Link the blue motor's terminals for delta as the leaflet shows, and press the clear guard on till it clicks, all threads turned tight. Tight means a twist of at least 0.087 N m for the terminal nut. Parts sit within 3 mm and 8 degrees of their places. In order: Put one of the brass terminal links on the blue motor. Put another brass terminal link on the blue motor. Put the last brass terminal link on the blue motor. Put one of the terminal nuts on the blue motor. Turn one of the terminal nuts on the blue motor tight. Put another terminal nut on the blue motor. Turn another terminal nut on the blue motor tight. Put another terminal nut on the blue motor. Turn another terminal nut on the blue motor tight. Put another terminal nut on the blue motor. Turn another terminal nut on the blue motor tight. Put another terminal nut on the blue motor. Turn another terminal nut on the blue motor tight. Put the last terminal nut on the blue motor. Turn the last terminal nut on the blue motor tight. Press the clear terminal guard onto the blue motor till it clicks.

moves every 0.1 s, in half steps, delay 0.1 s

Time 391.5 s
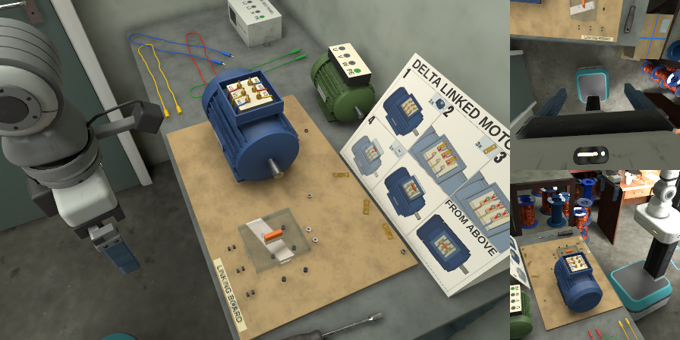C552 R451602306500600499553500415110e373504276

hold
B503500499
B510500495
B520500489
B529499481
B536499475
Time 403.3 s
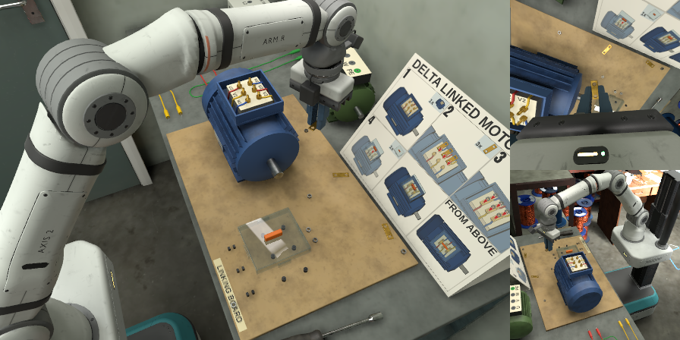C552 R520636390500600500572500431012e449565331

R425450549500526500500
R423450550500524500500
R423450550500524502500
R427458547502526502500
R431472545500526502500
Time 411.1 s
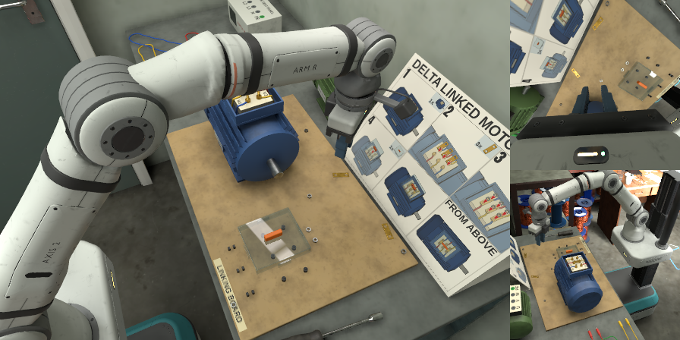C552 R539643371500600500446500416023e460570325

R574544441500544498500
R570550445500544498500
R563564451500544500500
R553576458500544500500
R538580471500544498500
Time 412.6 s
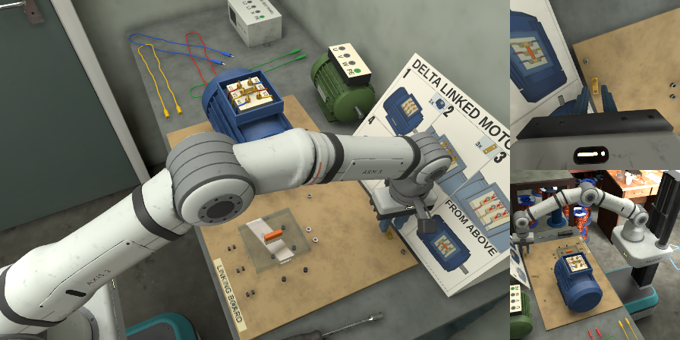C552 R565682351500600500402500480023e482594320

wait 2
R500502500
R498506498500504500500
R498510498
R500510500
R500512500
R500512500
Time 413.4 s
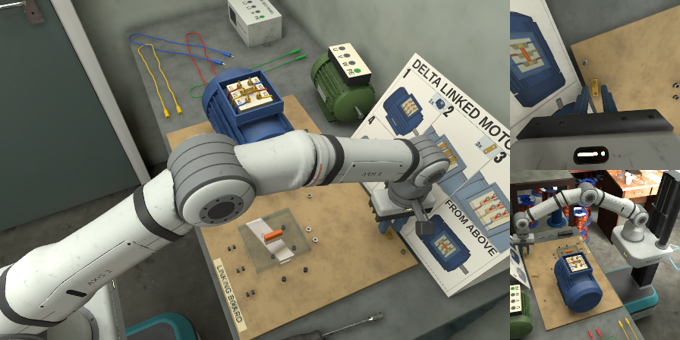C552 R565684350500600500402500482023e482595320

R498510500
R498508500
R500508500
R500506500
R500504500
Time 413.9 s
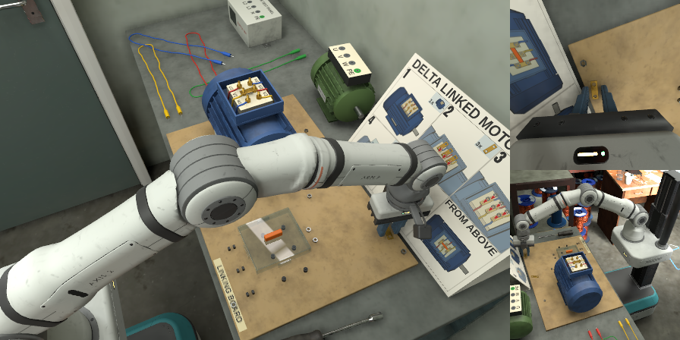C552 R564687350500600500402500482023e482596320

R500502500
R500506500
hold
R500500500
hold
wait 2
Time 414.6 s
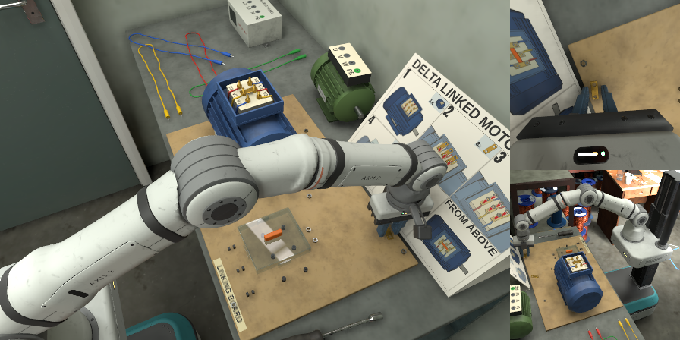C552 R564687350500600500402500482023e483596320

hold
hold
R500500500500500500477
hold
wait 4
R500494498
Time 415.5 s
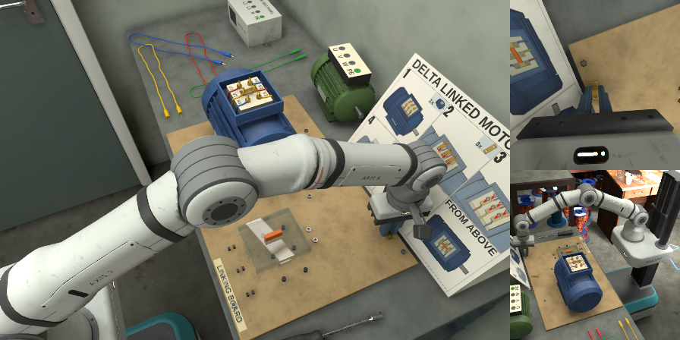C552 R564687350500600500402500482012e483596320

R500484498
R500468500
R498450500500494500500
R494432502500484500500
R490416507500472500500
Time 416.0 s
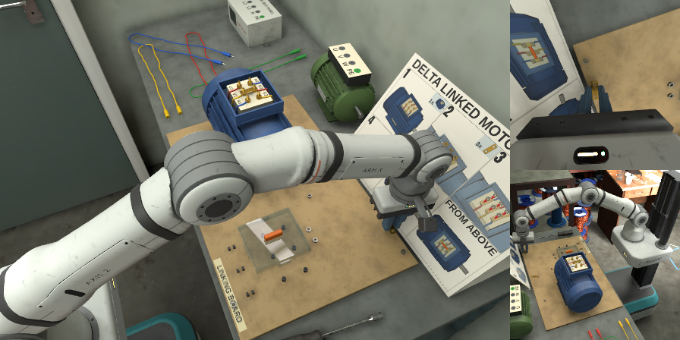C552 R564679350500600500402500478012e481593320

R479410516500464500500
R464412527500456500500
R449420538500452500500
R435434547500452502500
R426448553500452502500
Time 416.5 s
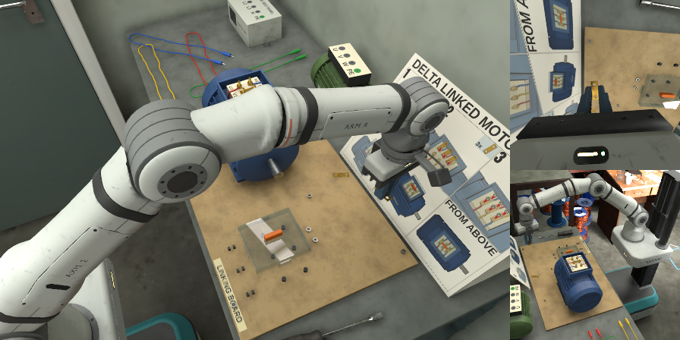C552 R555656357501600500418501443012e472581321

R422456558500452500500
R420458558500452500500
R420462558500450500500
R420462558500450502500
R418462558500452502500
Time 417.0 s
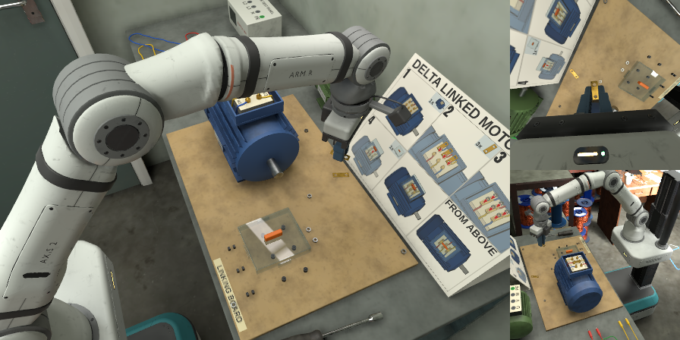C552 R531643375500600500457500410012e454566325

R420462558500452500500
R420460558500452500500
R420460558500452500500
R420462558500452500500
R422466556500452502500
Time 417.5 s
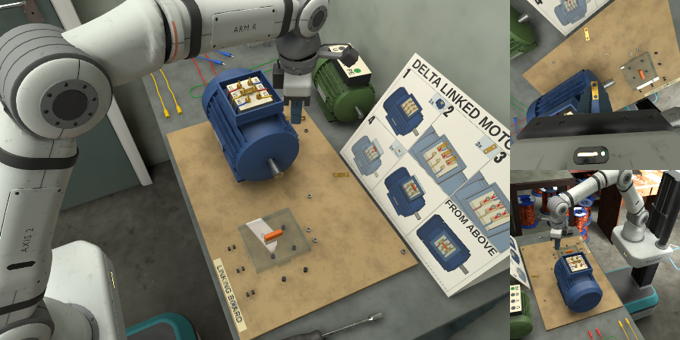C552 R512634389501600500497500400012e444561328

R429470551500452502500
R439476544500456500500
R449484538500462500500
R460494529500474500500
R473504520500488500500
